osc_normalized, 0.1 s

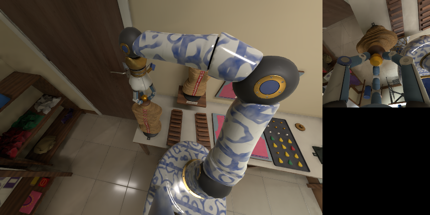R 278 358 418, 0 0 -100, -65 -76 0, 34, tips 0 -25 147, 22 12 147, -21 12 146. Base. Camera 5 174 830, 50 18 -84, 33 -94 0

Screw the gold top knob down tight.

[0.000, 0.000, 0.000, 0.000, 0.000, -0.181, 0.66, 0.000, 0.009, 0.000, -0.006, -0.003, 0.000, 0.006, -0.003, 0.000, 0.000, 0.000, 0.000]
